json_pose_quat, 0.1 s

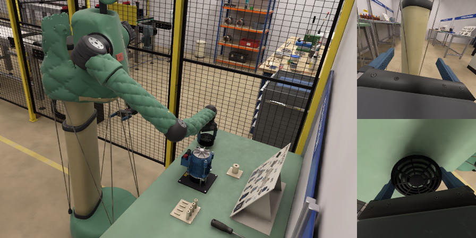R 673 178 33, 0 0 -100, -86 -51 0, 108. L -27 354 -4, -38 -92 4, -92 37 -11, 110. Base. Camera 657 -1449 1036, -10 88 -47, 99 15 7
{"right": {"position": [0.673, 0.178, 0.033], "rotation": [0.002, 0.868, -0.496, 0.002], "gripper": 0.108}, "left": {"position": [-0.027, 0.354, -0.004], "rotation": [0.576, 0.356, -0.596, 0.432], "gripper": 0.110}, "base": [0.000, 0.000, 0.000]}

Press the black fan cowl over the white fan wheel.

{"right": {"position": [0.673, 0.158, 0.073], "gripper": 0.098}}
